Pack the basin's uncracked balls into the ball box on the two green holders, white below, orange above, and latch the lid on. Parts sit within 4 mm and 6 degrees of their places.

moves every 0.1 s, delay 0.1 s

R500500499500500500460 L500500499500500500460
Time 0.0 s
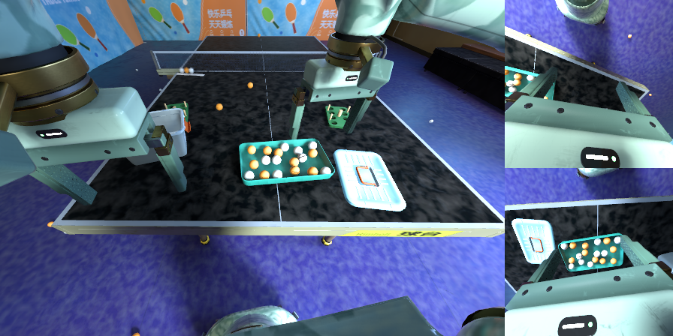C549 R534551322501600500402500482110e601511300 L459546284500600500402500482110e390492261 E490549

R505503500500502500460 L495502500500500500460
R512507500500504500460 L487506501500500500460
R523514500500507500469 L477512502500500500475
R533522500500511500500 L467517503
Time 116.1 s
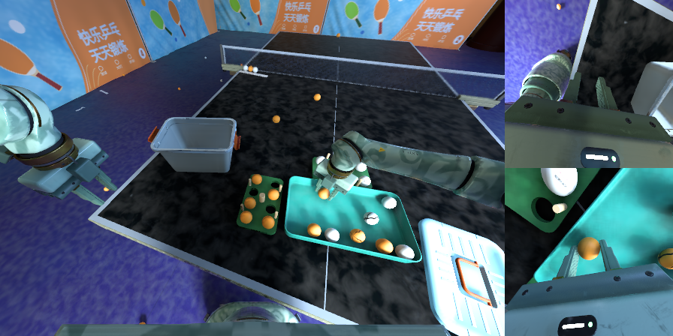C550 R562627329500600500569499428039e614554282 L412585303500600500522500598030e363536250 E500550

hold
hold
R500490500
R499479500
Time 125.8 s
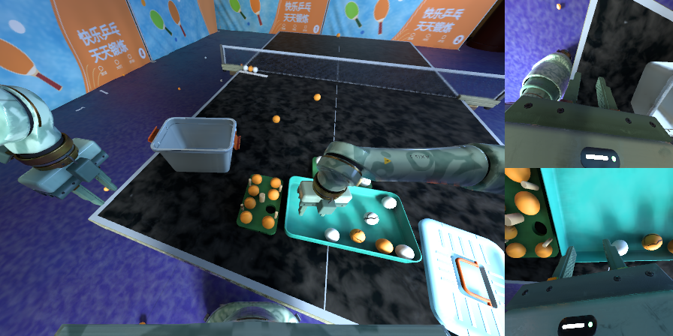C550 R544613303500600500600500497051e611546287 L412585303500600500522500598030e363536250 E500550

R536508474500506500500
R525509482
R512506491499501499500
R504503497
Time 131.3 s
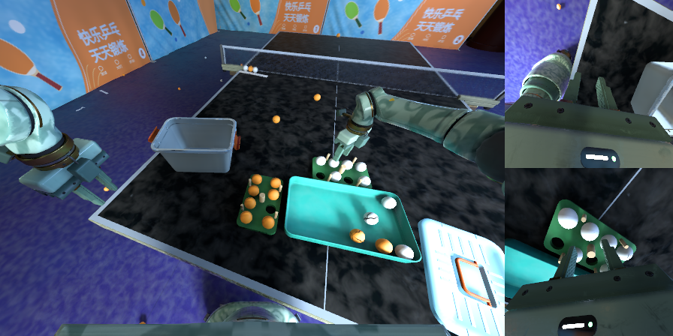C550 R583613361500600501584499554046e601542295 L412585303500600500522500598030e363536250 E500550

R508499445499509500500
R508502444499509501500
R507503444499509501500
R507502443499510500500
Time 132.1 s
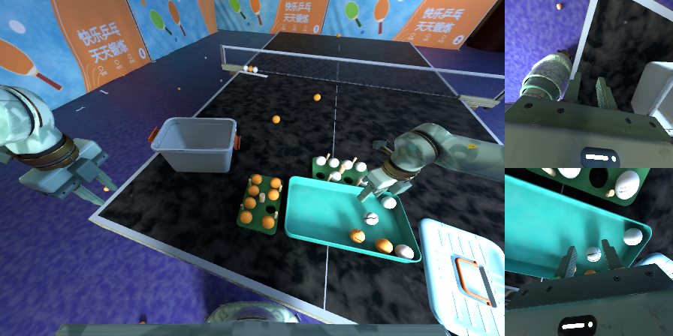C550 R589613315501600501595499530046e630539261 L412585303500600500522500598030e363536250 E500550

R508504444499509501500
R507505447499508500500
R505507458499506500500
R504509471499503500500
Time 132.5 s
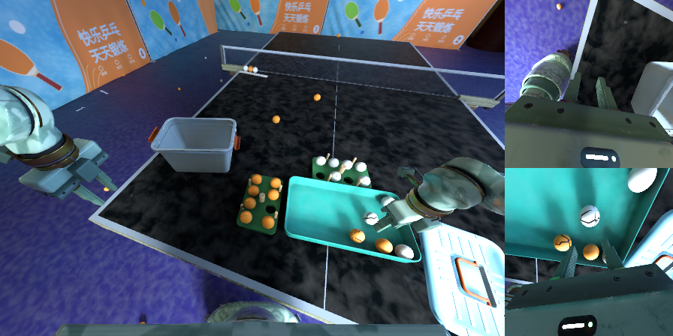C550 R592615292500600501598500518046e636538241 L412585303500600500522500598030e363536250 E500550

R502507485499501500500
R501503494
hold
hold
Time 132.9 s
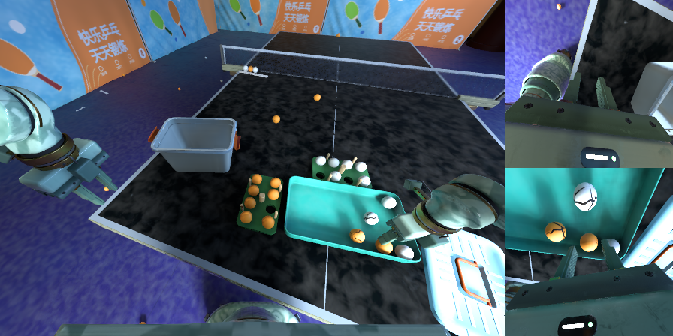C550 R593617287500600500599500516046e637538235 L412585303500600500522500598030e363536250 E500550

hold
R499509499
R499519498
R499522498
R500520499500500500497
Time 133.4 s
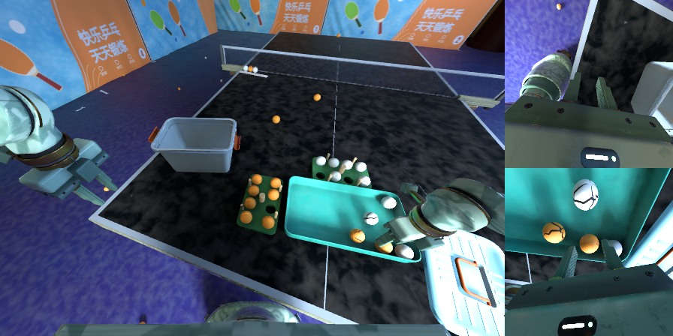C550 R593621286500600500599500516046e637539236 L412585303500600500522500598030e363536250 E500550

R500513500
R500505500500500500497
hold
R500500500501500500497
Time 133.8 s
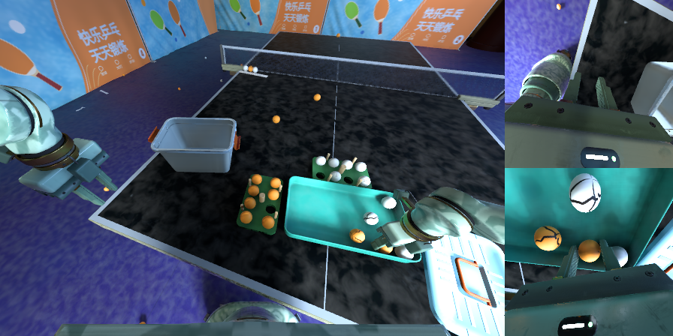C550 R593627286500600500599500516040e637540239 L412585303500600500522500598030e363536250 E500550

hold
hold
R500490499
R499478499
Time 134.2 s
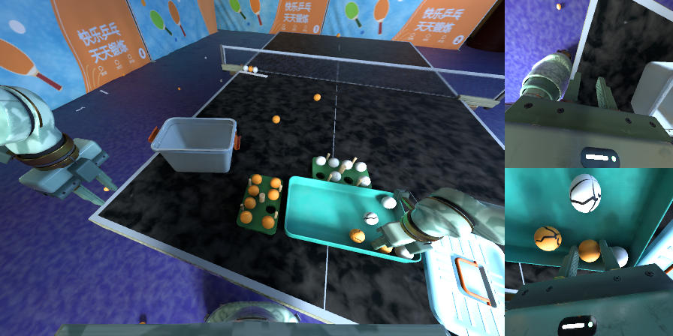C550 R593627286500600500599500516039e637540239 L412585303500600500522500598030e363536250 E500550

R493465502
R485460506
R470471512
R456486517499500500500e491504550
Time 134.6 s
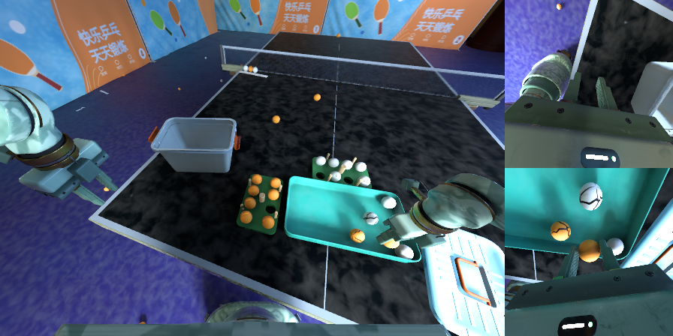C550 R590614287500600501599500516039e637538237 L412585303500600500522500598030e363536250 E500550

R449496520e484503563
R448499520
R448500519
R448500519
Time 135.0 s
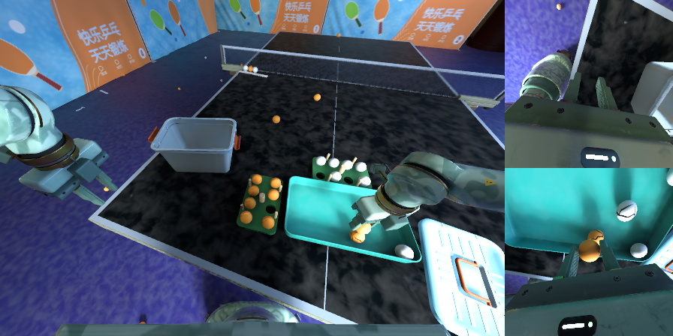C550 R570611295501600500599499516039e631539260 L412585303500600500522500598030e363536250 E500550

R448500519
R448499519
R449499519e459504542
R449499519e457503537
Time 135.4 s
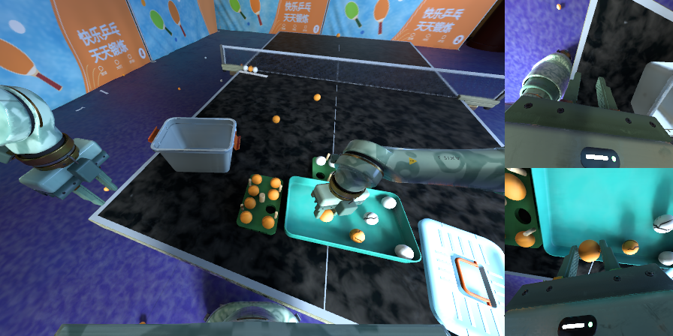C550 R548611303501600500599499516039e615543283 L412585303500600500522500598030e363536250 E500550

R449500519e454504533
R450501519
R454506518
R461512515
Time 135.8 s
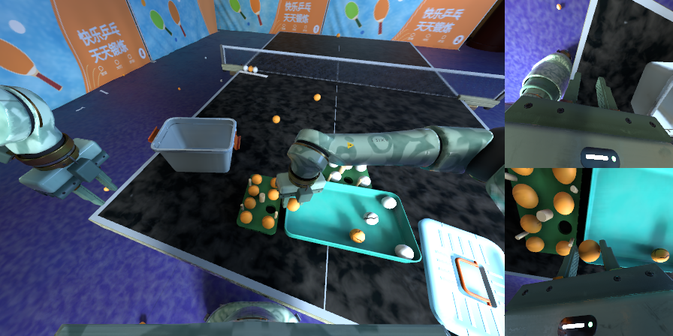C550 R526611312501600499599499516039e595544298 L412585303500600500522500598030e363536250 E500550

R476523510
R490531505
R498532501
R501526500
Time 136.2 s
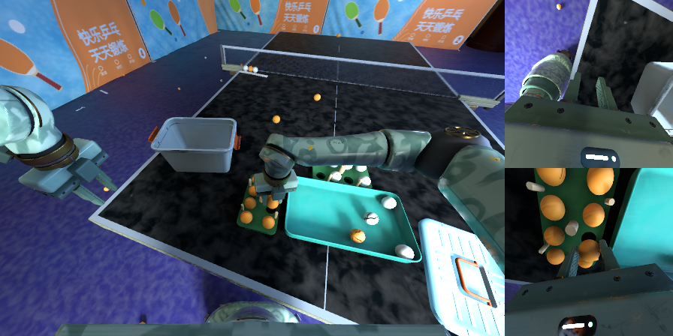C550 R514620316501600499599499516039e583550302 L412585303500600500522500598030e363536250 E500550

R501515500
R501505500500500501507
hold
hold
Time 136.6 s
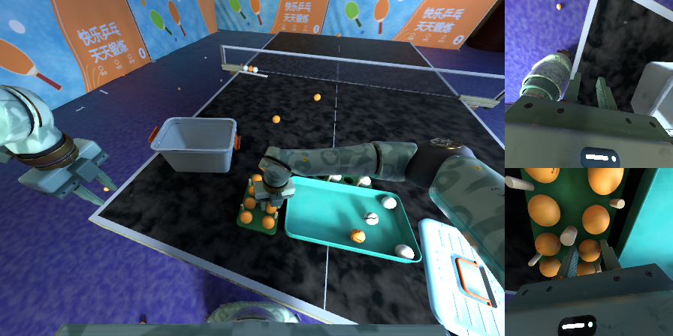C550 R514627316500600500599500516046e583555301 L412585303500600500522500598030e363536250 E500550

R500500500
hold
hold
hold
R500489499
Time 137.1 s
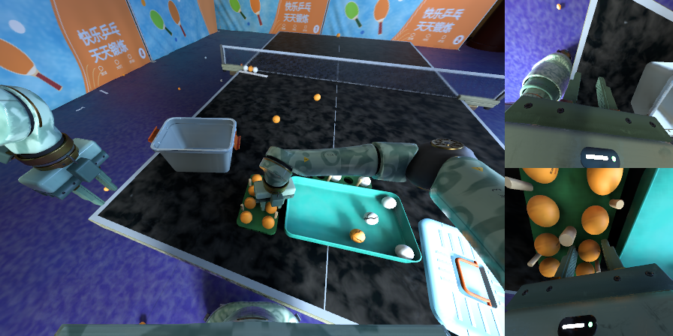C550 R514627316500600499599500516046e583555301 L412585303500600500522500598030e363536250 E500550

R501477499
R507466500501497500500
R514462500500493500500
R525473500500488500500
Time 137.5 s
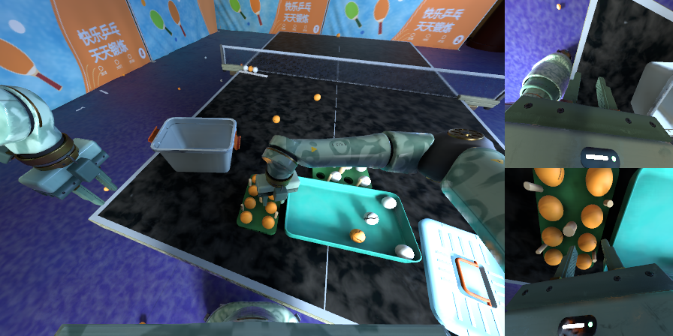C550 R516617316500600500598500519046e585550301 L412585303500600500522500598030e363536250 E500550

R533488500500484500500
R537497501500482499500
R536500501500482499500
R535501500500482500500
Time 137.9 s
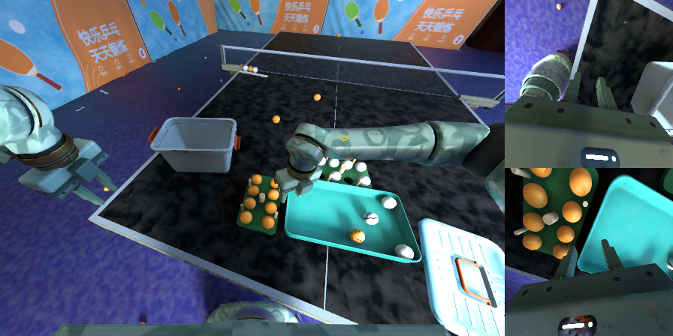C550 R530612317500600501591500542046e596543297 L412585303500600500522500598030e363536250 E500550

R535501500499482500500
R535501501500482499500
R534501501500482499500
R533501500500482500500
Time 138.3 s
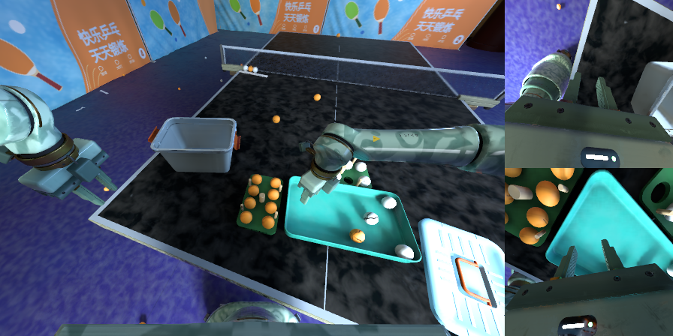C550 R545612317500600500576500565046e608539290 L412585303500600500522500598030e363536250 E500550

R533500500500481500500
R533500500500481499500
R533501500500482499500
R533501501500482500500
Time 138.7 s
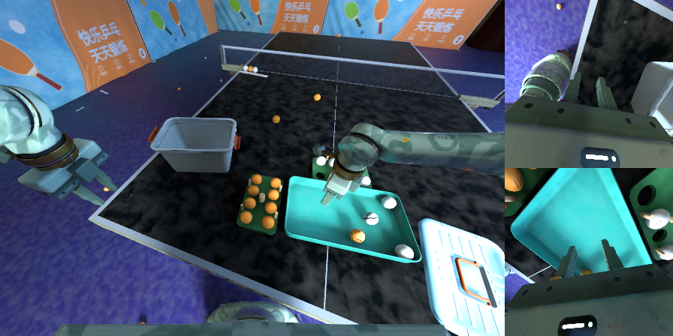C550 R559613317500600500556500583046e617537282 L412585303500600500522500598030e363536250 E500550

R533501500500482500500
R533500501500482499500
R533500500500482499500
R533500500500481500500
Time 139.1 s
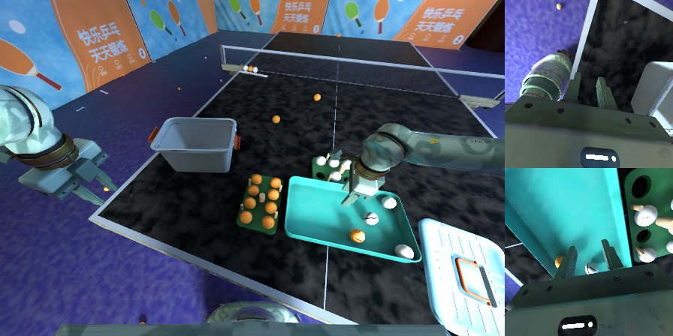C550 R573613318500600500532500595046e624535273 L412585303500600500522500598030e363536250 E500550

R534501500500481500500
R534501501500482499500
R534501500500482499500
R535500500500482499500
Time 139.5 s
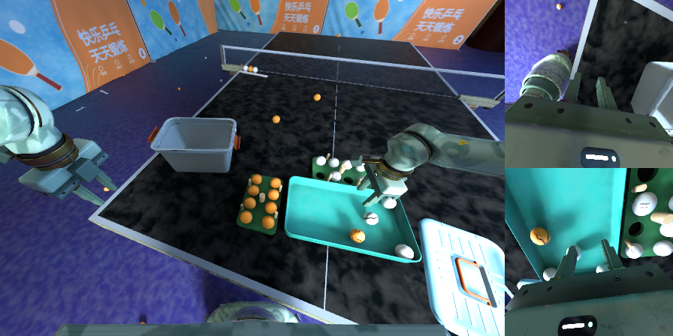C550 R587614318500600500505500600046e629535265 L412585303500600500522500598030e363536250 E500550

R537500501500482500500
R538502500500482500500
R538504500500482499500
R533506500500486499500
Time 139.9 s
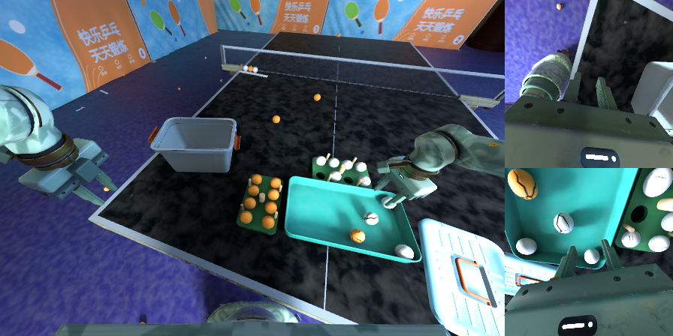C550 R603614318500600500478500598046e632535257 L412585303500600500522500598030e363536250 E500550

R525507500500492500500
R513506500500496500500
hold
R501500500
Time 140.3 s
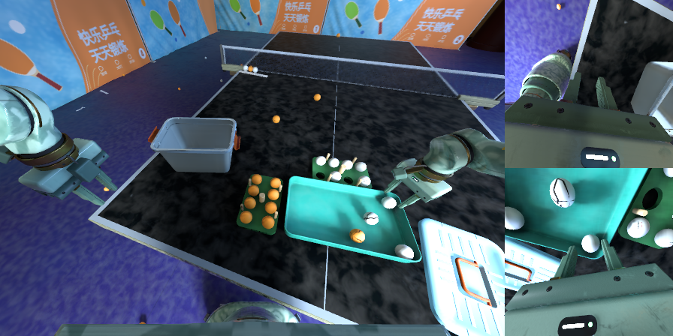C550 R612617318500600500467500594046e633536254 L412585303500600500522500598030e363536250 E500550

hold
hold
hold
R500500500500507500497
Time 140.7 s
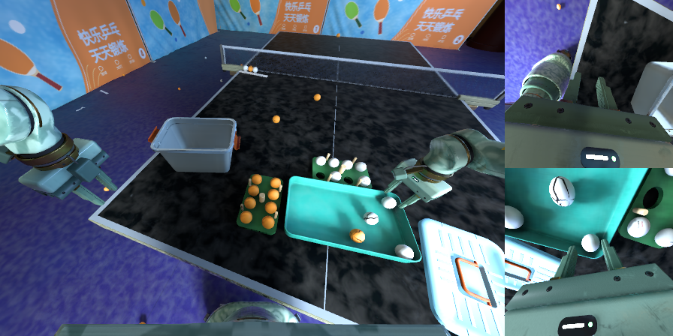C550 R612617319500600500467500594046e633536254 L412585303500600500522500598030e363536250 E500550

R501500501500513500496e499497503
R502501501500516500497
R502501500500518500500
R503502500500518500497
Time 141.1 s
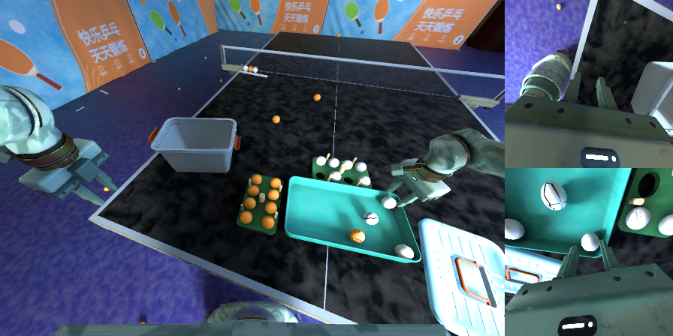C550 R613618319500600500485500599040e633535255 L412585303500600500522500598030e363536250 E500550

R503502501500518500500
R503503501500518500497
R502505500500517500500
R501508499501511500497
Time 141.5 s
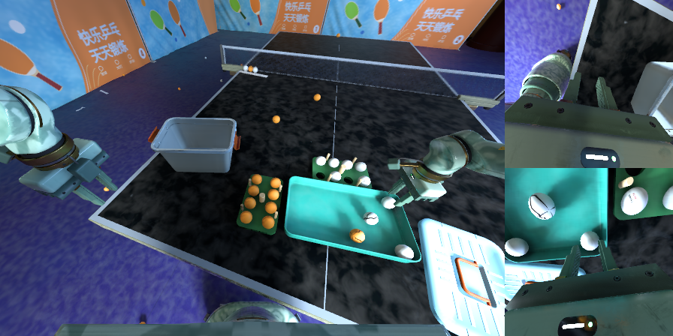C550 R614619319500600500513500599034e633536255 L412585303500600500522500598030e363536250 E500550

R500510497
R499506494
R499502492
R498501490
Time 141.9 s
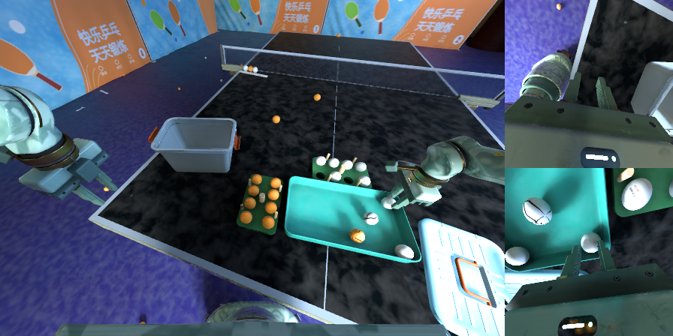C550 R614622318500600501519499598031e633537255 L412585303500600500522500598030e363536250 E500550

R498501490499500500500
R499498491
R500495493
R500490496
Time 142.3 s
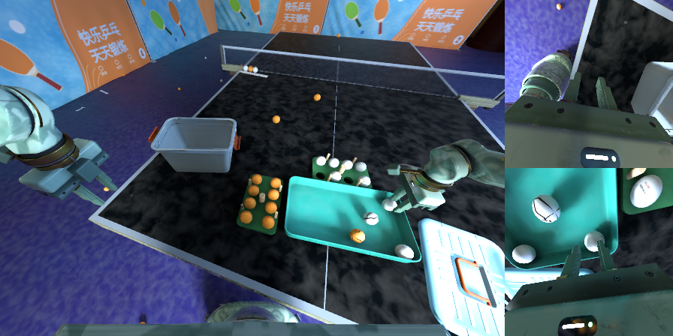C550 R613621315500600500519500598031e634537252 L412585303500600500522500598030e363536250 E500550

R500486499500500500515
R499489500
R499494500
hold
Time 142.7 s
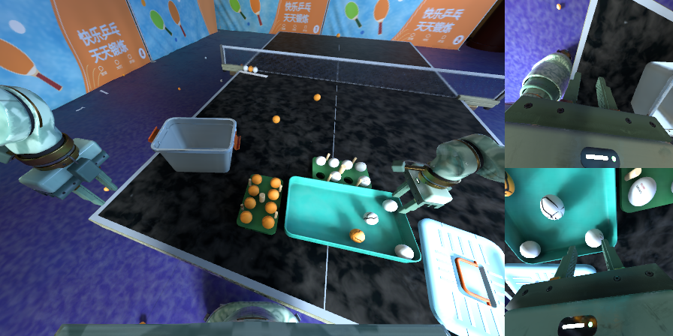C550 R613617314500600500519500598046e635536250 L412585303500600500522500598030e363536250 E500550

hold
hold
R500504503
R500509506
R499515507
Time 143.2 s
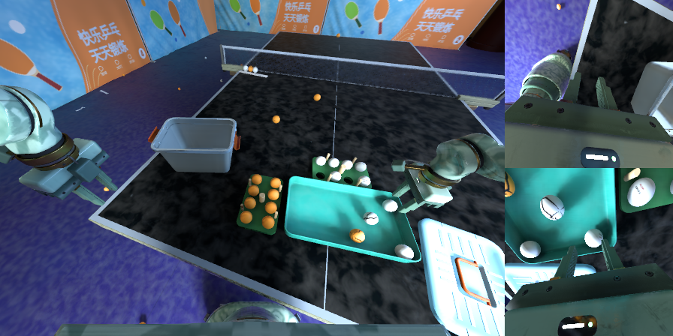C550 R613617315500600500519500598046e634536250 L412585303500600500522500598030e363536250 E500550

R500519505
R500518503
R500514500500500500497
R500508500
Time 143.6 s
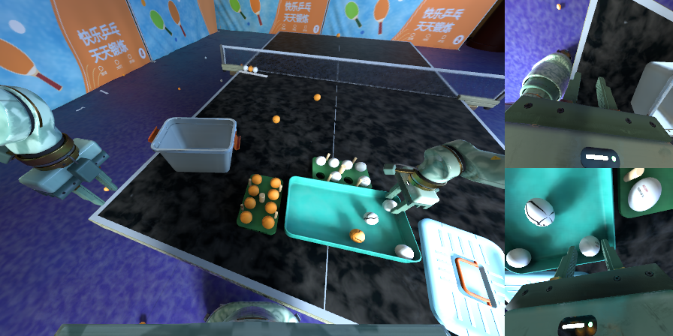C550 R613624317500600500519500598046e633538255 L412585303500600500522500598030e363536250 E500550

R500503500500500500497
hold
R500501499500500500497
hold
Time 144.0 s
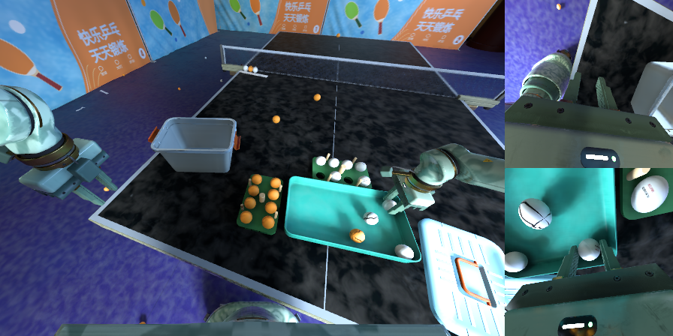C550 R613627317500600500519500598040e633538256 L412585303500600500522500598030e363536250 E500550

hold
R500490499
R499479500
R494466504
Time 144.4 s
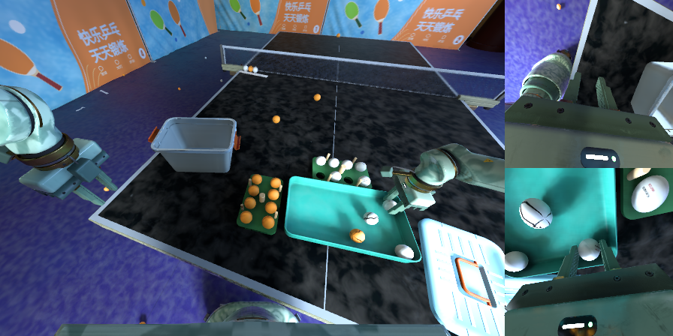C550 R613625317500600500519500598038e633538255 L412585303500600500522500598030e363536250 E500550

R487461509e499487504
R474471518
R462486526
R457497530
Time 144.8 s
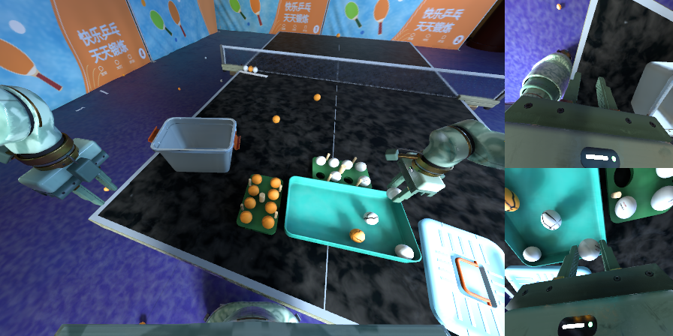C550 R607611321500600500519500598038e632534257 L412585303500600500522500598030e363536250 E500550

R456499531
R456500531
R456499531
R456500530
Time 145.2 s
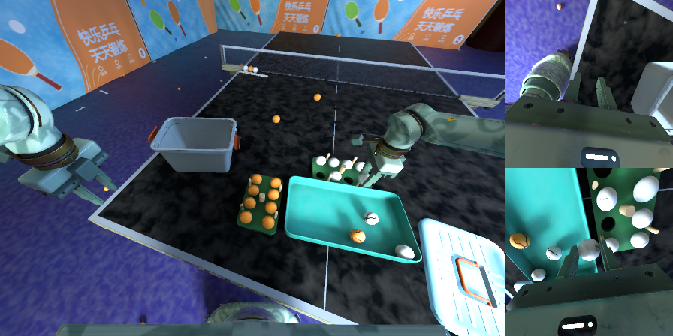C550 R589611334501600499519501598038e622533275 L412585303500600500522500598030e363536250 E500550

R457501530
R461506527
R467513523
R480523514
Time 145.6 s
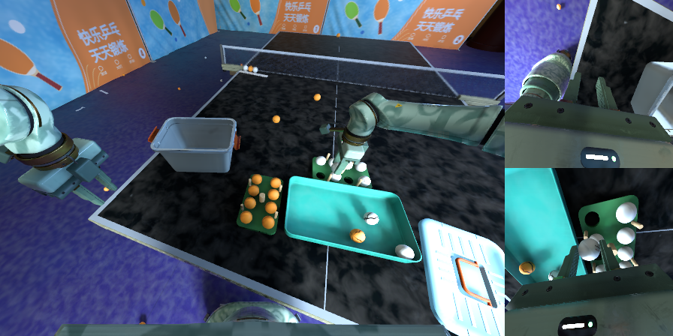C550 R571612347501600499519501598038e608535290 L412585303500600500522500598030e363536250 E500550

R492531506
R499531501
R501525500
R501514500
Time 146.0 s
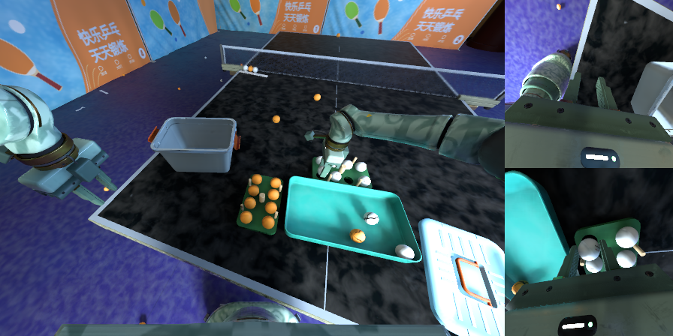C550 R565623351501600499519501598038e601542295 L412585303500600500522500598030e363536250 E500550

R501505499501500500508
hold
hold
hold
